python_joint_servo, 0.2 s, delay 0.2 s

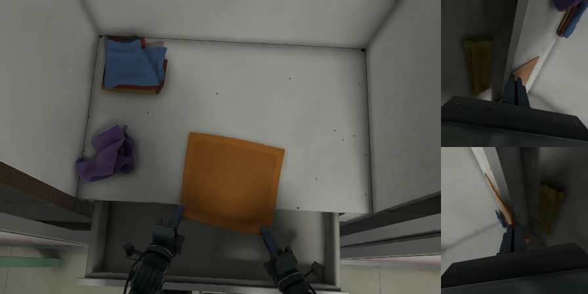R joints -35 19 -20 114 24 -1 78, 329 -108 789, 85 44 -29, -33 1 -95, 3. L joints -28 12 -21 123 -10 -35 111, 368 115 808, 81 -24 -53, 54 0 84, 3. Torso joints 426. Base. Camera 237 15 1916, 27 0 -96, 5 -100 1
right.servo_j([-0.607, 0.336, -0.353, 1.982, 0.422, -0.024, 1.369])
right.gripper.move(0.003)
left.servo_j([-0.488, 0.212, -0.360, 2.148, -0.176, -0.617, 1.942])
left.gripper.move(0.003)
torso.move(0.426)
base.move(0.000, 0.000, 0.000)

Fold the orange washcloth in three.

right.servo_j([-0.603, 0.356, -0.360, 2.031, -0.028, -0.108, 1.853])
right.gripper.move(0.000)
left.servo_j([-0.468, 0.244, -0.366, 2.163, -0.134, -0.654, 1.939])
left.gripper.move(0.000)
